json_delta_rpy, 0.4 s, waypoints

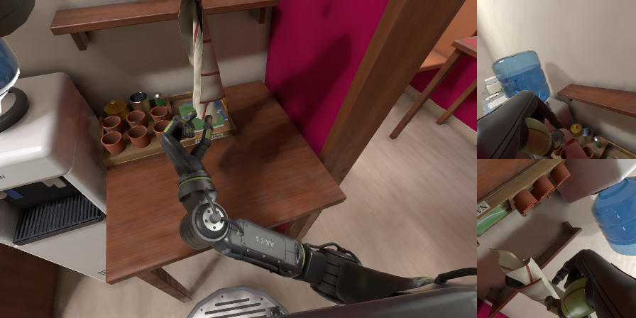R 461 21 215, 83 -48 27, 50 87 -1, 10, tips 15 29 124, 16 64 126, 6 44 75, -10 40 66, -21 39 60. L 553 10 413, 49 23 -84, -26 -88 -39, 0, tips 15 -40 124, 17 -54 125, 6 -45 63, -10 -43 56, -22 -42 51. Base. Head -8 52. Camera 96 -11 535, 61 -9 -79, -14 -99 0

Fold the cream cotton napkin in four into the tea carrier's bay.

{"right": {"position": {"x": 2.1, "y": -1.4, "z": -1.2}, "grip": 0.11, "thumb": {"thumb_x": 0.1, "thumb_y": -0.5, "thumb_z": 0.1}, "index": {"index_x": -0.2, "index_y": 0.4, "index_z": 0.1}, "middle": {"middle_x": -0.1, "middle_y": 0.0, "middle_z": 0.1}, "ring": {"ring_x": 0.0, "ring_y": 0.0, "ring_z": 0.3}, "little": {"little_x": 0.1, "little_y": 0.0, "little_z": 0.3}}, "left": {"position": {"x": 2.5, "y": -1.7, "z": -1.0}, "rotation": {"roll": 0.1, "pitch": 0.1, "yaw": -0.1}, "thumb": {"thumb_x": 1.3, "thumb_y": -11.5, "thumb_z": -4.0}, "index": {"index_x": 1.0, "index_y": 9.9, "index_z": -3.7}, "middle": {"middle_x": 0.0, "middle_y": 0.0, "middle_z": -0.2}, "ring": {"ring_x": -0.2, "ring_y": 0.3, "ring_z": 0.0}, "little": {"little_x": 0.4, "little_y": 0.0, "little_z": 0.0}}, "base": {"forward": -7.7, "left": 3.3, "turn_left": -0.8}, "head": {"pan": -0.1, "tilt": -0.1}}
